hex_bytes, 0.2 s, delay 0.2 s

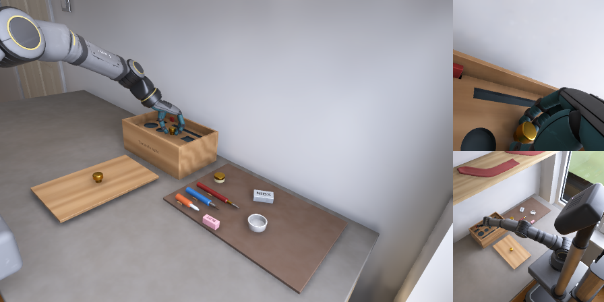R -146 378 840, 3 100 7, 98 -5 18, 20, tips 13 23 103, 19 57 105, 2 54 105. Base. Camera 472, 4 46 89, 100 -9 0

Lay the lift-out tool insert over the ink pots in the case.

80D80F7978008008007968087E07FA8008008008077E7801800800800
